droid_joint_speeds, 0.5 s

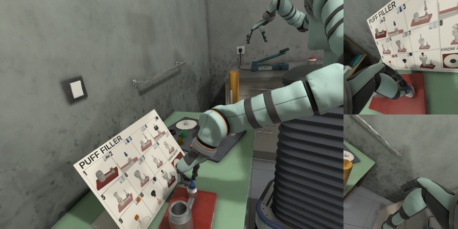R joints 41 63 -20 143 102 -129 112, 377 -222 398, 0 0 -100, 100 0 0, 81, tips 13 -10 103, 18 89 104, 3 90 105. L joints -29 57 11 89 56 -49 74, 241 627 95, 10 -22 -97, -49 -86 15, 4, tips 13 -30 104, 18 -46 105, 4 -48 105. Torso joints 317. Base. Camera -59 957 489, 66 -65 -38, -73 -67 -13

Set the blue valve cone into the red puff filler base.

[0.00, 0.00, 0.00, 0.00, 0.00, 0.00, 0.00, 0.00, 0.000, 0.000, 0.000, 0.000, 0.000, 0.000, 0.000, 0.000, 0.000, 0.05, -0.04, -0.04, -0.07, -0.04, 0.04, -0.04, 1.00, 0.000, 0.000, 0.000, 0.000, 0.000, 0.000, 0.000, 0.000, 0.000, 0.000, 0.000, 0.000, 0.000]
